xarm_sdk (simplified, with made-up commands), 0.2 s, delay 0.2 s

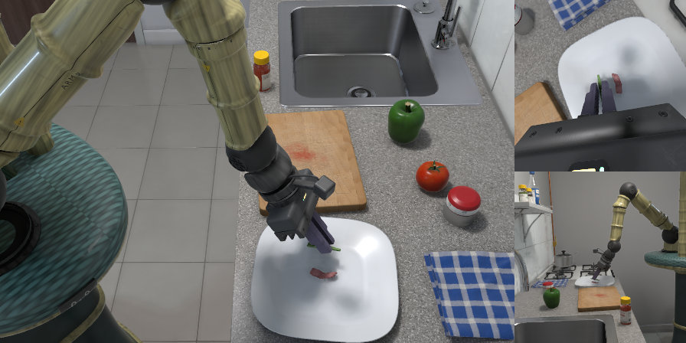R 371 384 50, 51 21 -83, 39 -92 0, 7. Camera 649 -54 760, -48 49 -72, 74 67 -3
arm.set_servo_cartesian([371.0, 384.4, 49.5, 179.7, -33.7, 22.9])
arm.set_gripper_position(58)

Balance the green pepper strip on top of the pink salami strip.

arm.set_servo_cartesian([375.3, 379.7, 47.5, 179.7, -33.7, 22.9])
arm.set_gripper_position(65)
